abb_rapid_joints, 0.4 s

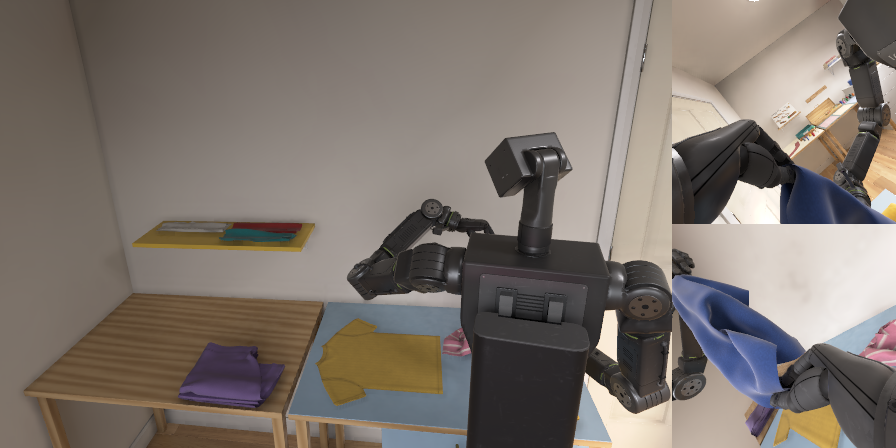R joints 11 13 -31 78 118 -59 -10, 402 52 1059, -52 85 9, 85 52 0, 0, tips 12 31 106, 18 41 105, 3 40 106, -11 41 102, -24 42 92. L joints 44 45 -28 108 118 -71 -42, 444 99 1301, -7 -56 -82, -4 83 -56, 0, tips 12 -31 106, 16 -42 105, 5 -42 107, -10 -38 103, -23 -40 92. Torso joints 939. Base. Camera -947 55 1906, 87 33 -36, 34 -94 -5
T_ROB_R: MoveAbsJ [10.5,13.4,-31.1,78.0,117.6,-58.8,-10.2], vmax, fine, tool0;
T_ROB_R: g_MoveTo 0.0;
T_ROB_R: Set_thumb [12.1,31.1,105.7];
T_ROB_R: Set_index [18.1,41.1,105.2];
T_ROB_R: Set_middle [3.1,39.7,105.7];
T_ROB_R: Set_ring [-10.8,41.4,102.4];
T_ROB_R: Set_little [-23.9,42.5,92.2];
T_ROB_L: MoveAbsJ [44.1,45.3,-28.5,108.5,118.0,-70.7,-41.9], vmax, fine, tool0;
T_ROB_L: g_MoveTo 0.0;
T_ROB_L: Set_thumb [11.5,-31.3,105.8];
T_ROB_L: Set_index [15.8,-41.6,105.2];
T_ROB_L: Set_middle [4.7,-42.1,107.2];
T_ROB_L: Set_ring [-10.3,-37.9,102.5];
T_ROB_L: Set_little [-23.4,-40.0,91.8];
Set_torso [939.1];
Set_base [0.0,0.0,0.0];

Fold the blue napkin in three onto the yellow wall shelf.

T_ROB_R: Set_thumb [14.2,51.7,97.4];
T_ROB_R: Set_index [17.0,30.6,101.4];
T_ROB_R: Set_middle [4.1,34.9,103.7];
T_ROB_R: Set_ring [-10.8,38.0,102.3];
T_ROB_R: Set_little [-23.6,40.2,92.0];
T_ROB_L: g_MoveTo 0.4;
T_ROB_L: Set_thumb [14.4,-52.2,98.4];
T_ROB_L: Set_index [16.4,-31.7,101.0];
T_ROB_L: Set_middle [4.0,-34.1,102.9];
T_ROB_L: Set_ring [-10.3,-38.6,102.5];
T_ROB_L: Set_little [-23.3,-40.3,91.8];
Set_base [0.0,-0.1,0.0];
